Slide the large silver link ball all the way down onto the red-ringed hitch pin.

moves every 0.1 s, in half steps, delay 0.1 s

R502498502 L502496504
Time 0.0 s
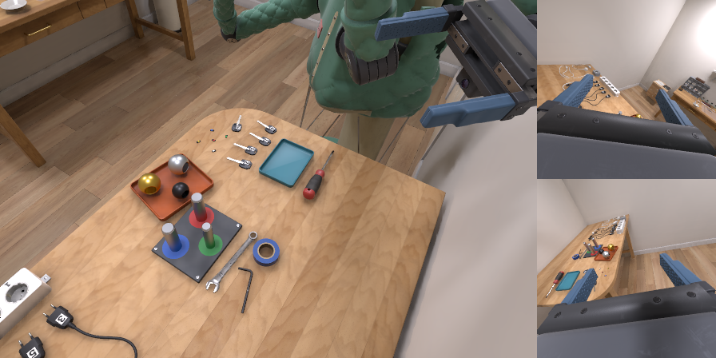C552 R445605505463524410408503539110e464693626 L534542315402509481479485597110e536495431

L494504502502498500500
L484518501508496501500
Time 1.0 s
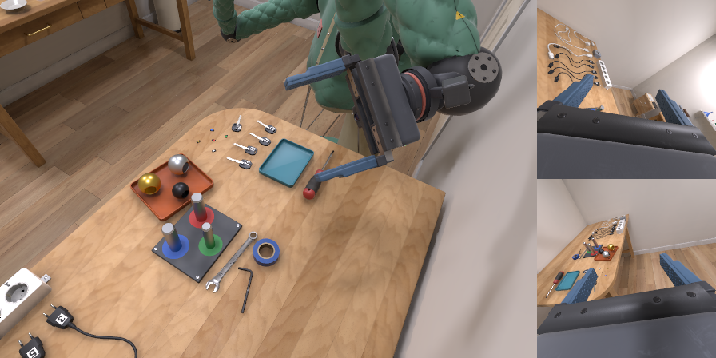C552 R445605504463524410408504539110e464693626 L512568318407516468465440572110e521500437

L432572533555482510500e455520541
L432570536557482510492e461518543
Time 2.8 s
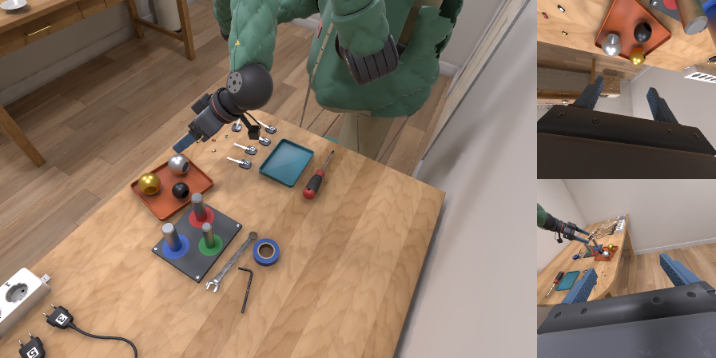C552 R445605505463524410408504539110e464693626 L457632376435576509470485406076e509505464

L480554531519498481500e452534495
L487542517509498489500e461528493
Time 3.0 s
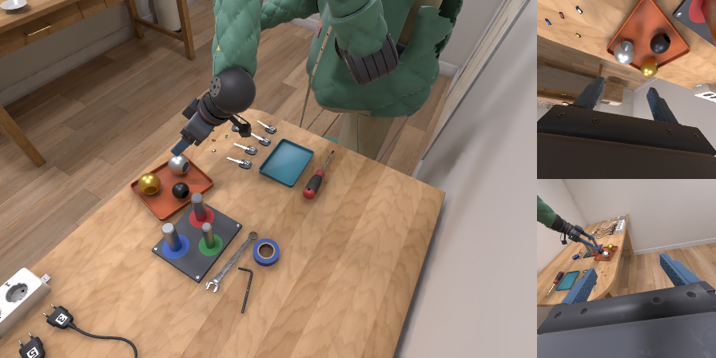C552 R444605505463524410408504539110e464693626 L454639381443581516470498404076e502510465

L493528509
L496514502
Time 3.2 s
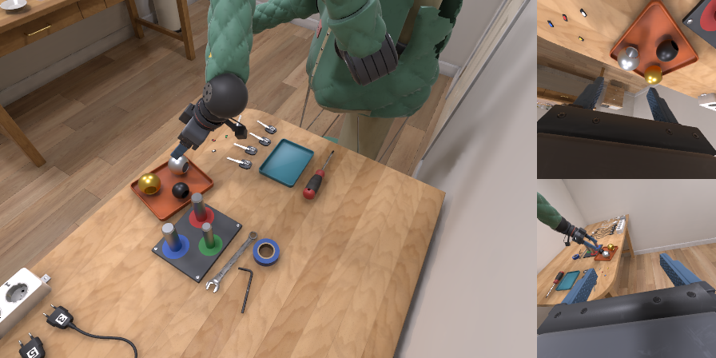C552 R445605505463524410408504539110e464693626 L453643383445582517471500404076e501512465

L498508500
L500504500
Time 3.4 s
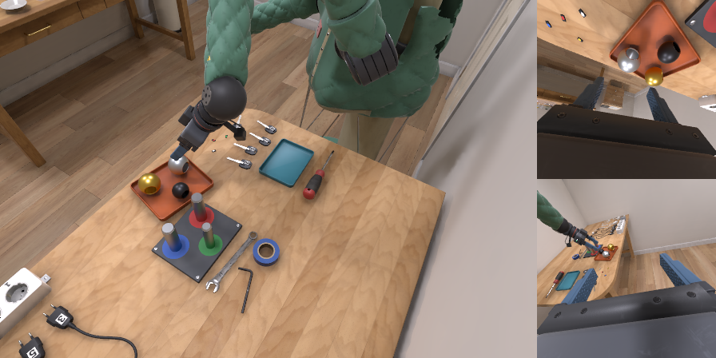C552 R445605505463524410408504539110e464693626 L452644383445582516471500404076e499512464

hold
L502500500
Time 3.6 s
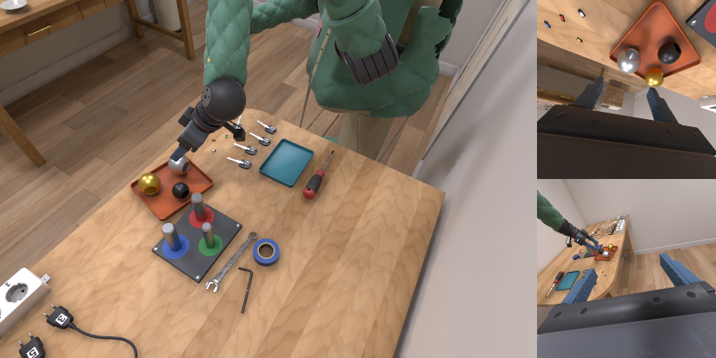C552 R445605505463524410408504539110e464693626 L452644383445582516471500404076e499513464

hold
hold
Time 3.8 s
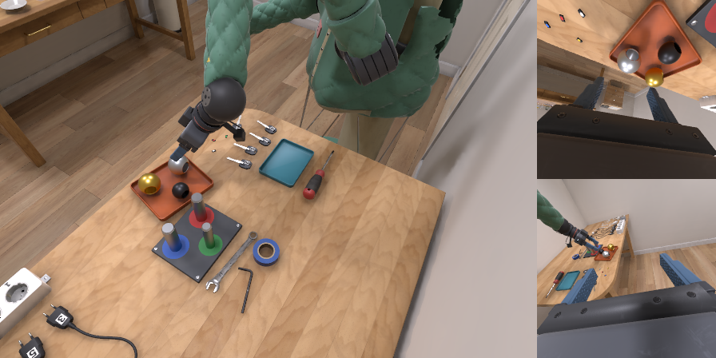C552 R445605505463524410408504539110e464693626 L452645383445582516471500404076e499513464

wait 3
L504496498
hold
L504496498
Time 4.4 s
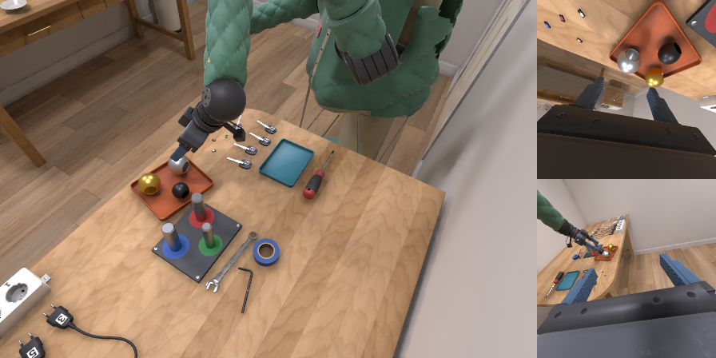C552 R445605505463524410408504539110e464693626 L452645383445582516471500404076e499513464

hold
hold
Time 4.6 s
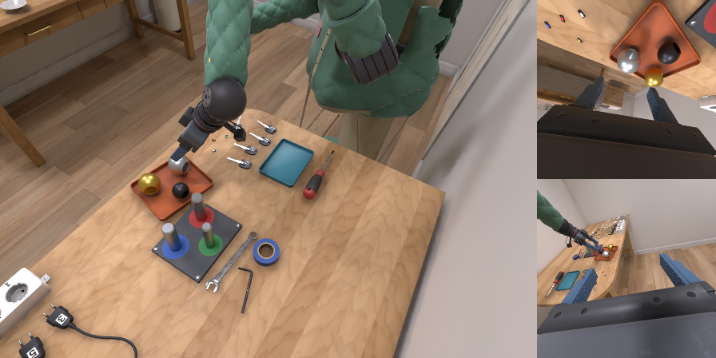C552 R445605505463524410408504539110e464693626 L452644383445582516471500404076e499513464

L496514500
L490532503
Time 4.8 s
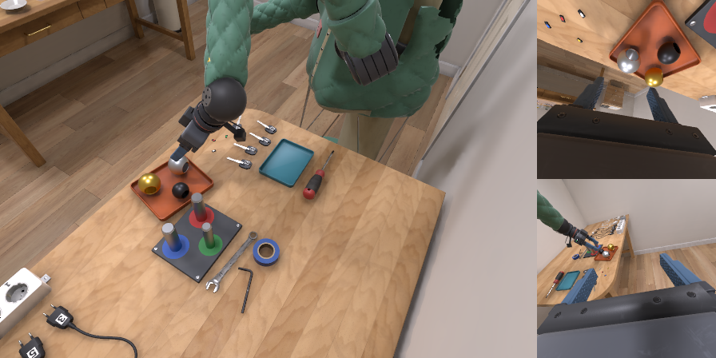C552 R445605505463524410408504539110e464693626 L452644383445582516471500404076e499513464

L486548503
L484552503502500500500
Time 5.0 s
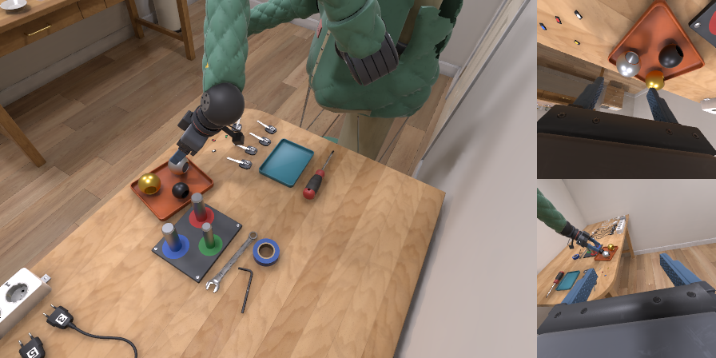C552 R445605505463524410408504539110e464693626 L450650383445582516471500404076e495516462

L482556505e458536473
L482554505e458536475
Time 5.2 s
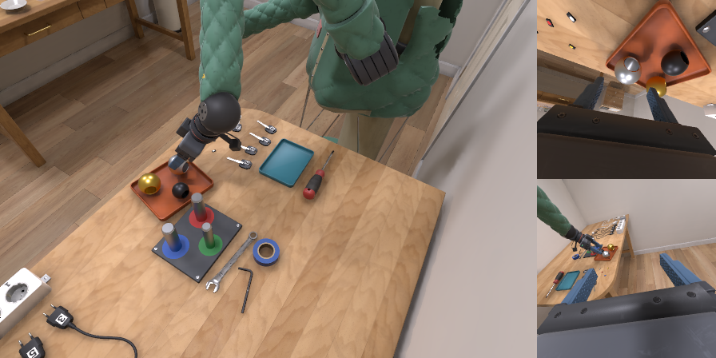C552 R445605505463524410408504539110e464693626 L449655384445582517471500404076e493517461

L488546503e463534480
L490536503e467530486
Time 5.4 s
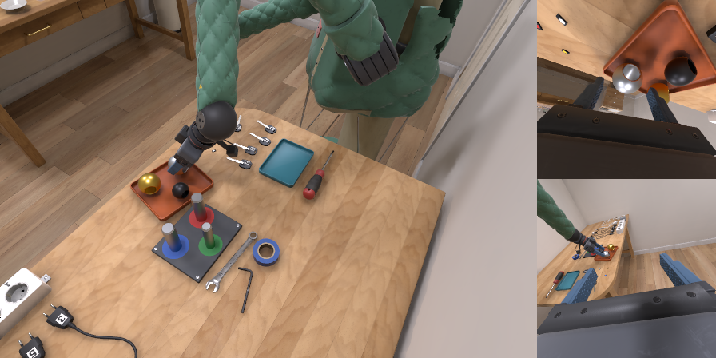C552 R445605505463524410408504539110e464693626 L447661384445582517471500404076e489520458

L494524502e475524490
L496514502e482518493
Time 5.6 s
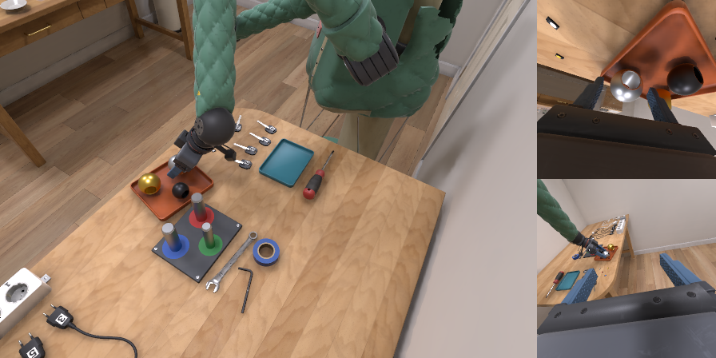C552 R445605505463524410408504539110e464693626 L446664385445582517471500404076e487523457

L500506500e486514497
Le490510499
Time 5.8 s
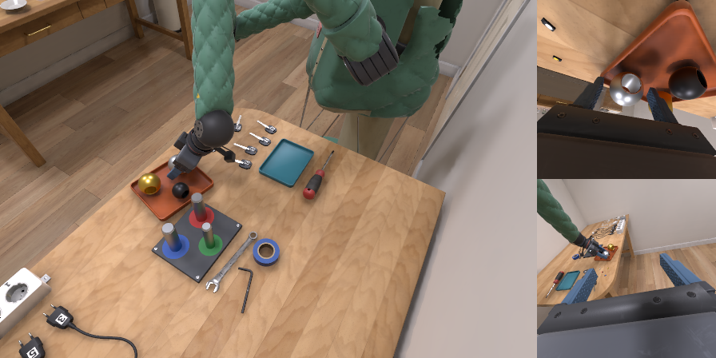C552 R445605505463524410408504539110e464693626 L445666385445582517471500404076e485524456

L502498500
L502498500500500500492
hold
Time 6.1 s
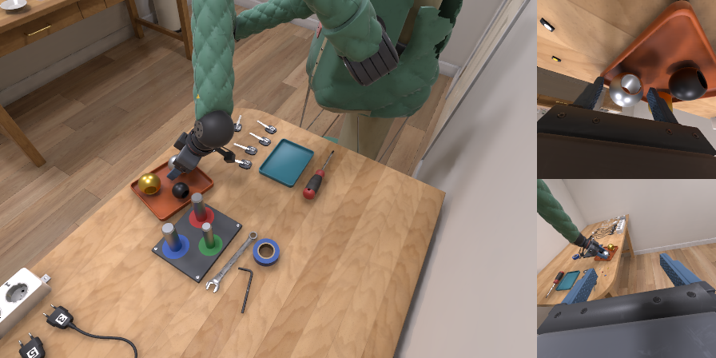C552 R445605505463524410408504539110e463693626 L445666385445582517471500404076e485524456

hold
hold
